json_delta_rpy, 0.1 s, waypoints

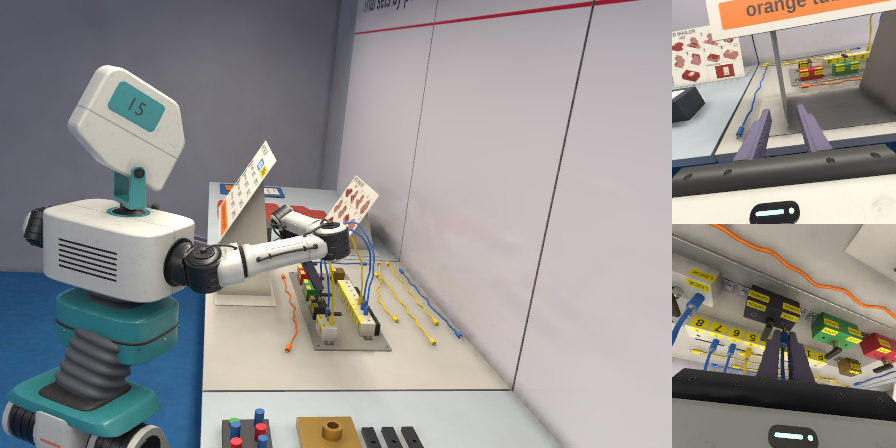R 547 -331 91, 39 -35 -85, 68 74 0, 13. L 670 168 92, 52 -82 -24, -84 -54 0, 44. Base. Camera -1083 -950 752, 91 33 -25, 36 -93 11

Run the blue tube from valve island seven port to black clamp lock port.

{"right": {"position": {"x": 0.0, "y": 0.0, "z": -2.0}, "grip": 0.00}, "left": {"position": {"x": -0.4, "y": 0.3, "z": -0.1}, "rotation": {"roll": 0.5, "pitch": 0.2, "yaw": -0.4}, "grip": 0.33}, "base": {"forward": -0.1, "left": 0.1, "turn_left": 0.0}}
